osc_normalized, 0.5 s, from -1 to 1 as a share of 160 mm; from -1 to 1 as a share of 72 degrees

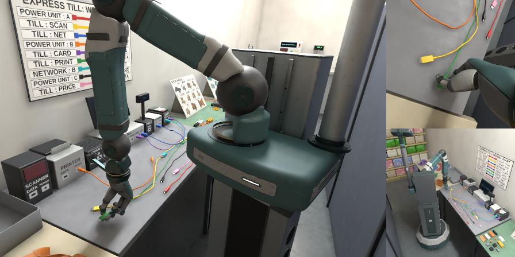R 275 -266 826, 60 6 -80, -79 -8 -60, 0, tips 50 48 115, 20 44 119, 6 37 70. Base. Camera 522 288 1343, -68 -64 -36, -70 72 5

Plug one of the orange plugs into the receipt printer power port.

[0.384, 0.178, 0.032, 0.000, 0.000, -0.072, 1.00, 0.000, 0.000, 0.000, 0.000, 0.000, 0.000, 0.000, 0.000, 0.000, 0.000, 0.000, 0.000]
